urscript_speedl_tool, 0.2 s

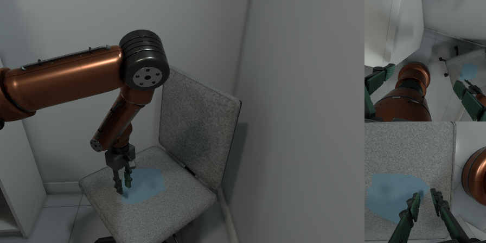R -190 772 720, 0 100 0, -59 0 -81, 30. L -670 245 872, 0 100 0, 100 0 9, 138. Camera 1327, 3 54 84, 100 -5 0

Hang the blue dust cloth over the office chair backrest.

speedl(in_tool([0.000, 0.000, 0.000, 0.00, 0.00, 0.00]), a=5) # right
rq_move(200) # right
speedl(in_tool([0.000, 0.000, 0.000, 0.00, 0.00, 0.00]), a=5) # left
rq_move(0) # left
